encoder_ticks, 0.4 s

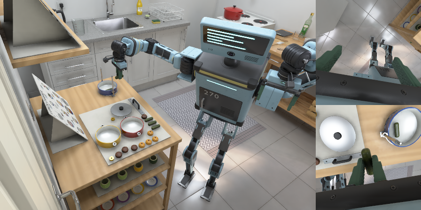R joints 111 106 -72 105 -90 107 19, 281 -624 204, -2 -7 -100, -35 -93 8, 18. L joints 18 140 40 105 147 -97 41, 341 266 435, 0 0 -100, 0 -100 0, 110. Torso joints 440. Base. Camera 1240 226 970, -69 -39 -62, -53 84 6
3314,3252,1226,3245,1028,3265,2270,18,2250,3646,2499,3248,3718,947,2509,110,440,0,0,2048

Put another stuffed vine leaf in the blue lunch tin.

3273,3259,1253,3051,969,3246,2056,16,2249,3646,2499,3249,3717,948,2509,110,440,0,0,2048
